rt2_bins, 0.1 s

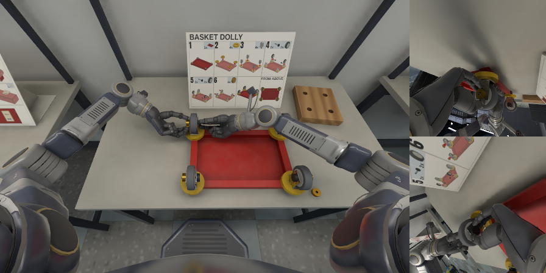R 493 10 86, -1 100 0, 36 0 -93, 18, tips 15 29 124, 23 62 125, 5 63 125, -10 43 56, -22 42 51. L 491 74 85, 0 -100 0, 48 0 88, 25, tips 15 -27 124, 24 -67 125, 6 -66 125, -10 -41 58, -22 -41 53. Base. Head 0 57. Camera 104 0 598, 54 0 -84, 0 -100 0

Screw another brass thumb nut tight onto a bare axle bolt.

0 128 128 128 128 112 128 247 128 128 128 128 128 128 128 128 128 128 128 128 128 128 128 128 128 128 129 142 128 198 128 124 127 127 126 127 128 128 127 128 128 128 128 128 128 128 128 128 128 128
